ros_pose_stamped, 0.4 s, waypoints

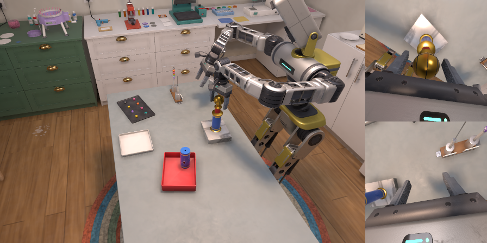R 441 -280 984, 43 -2 -90, -5 -100 0, 76. L 430 -29 1001, 0 0 -100, 43 -90 0, 79. Base. Camera 906 973 1787, -21 -74 -64, -96 28 0
right_pose: {position: {x: 0.4412, y: -0.2800, z: 0.9837}, orientation: {x: 0.975, y: -0.023, z: 0.223, w: 0.006}}
right_gripper: {position: 0.0762}
left_pose: {position: {x: 0.4299, y: -0.0291, z: 1.0014}, orientation: {x: -0.976, y: -0.218, z: 0.001, w: 0.001}}
left_gripper: {position: 0.0794}
base: {forward: 0.0000, left: 0.0000, turn_left: 0.000}

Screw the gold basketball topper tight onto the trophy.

right_pose: {position: {x: 0.4412, y: -0.2801, z: 0.9837}, orientation: {x: 0.974, y: -0.023, z: 0.223, w: 0.006}}
left_pose: {position: {x: 0.4298, y: -0.0289, z: 1.0690}, orientation: {x: -0.975, y: -0.221, z: 0.001, w: 0.001}}
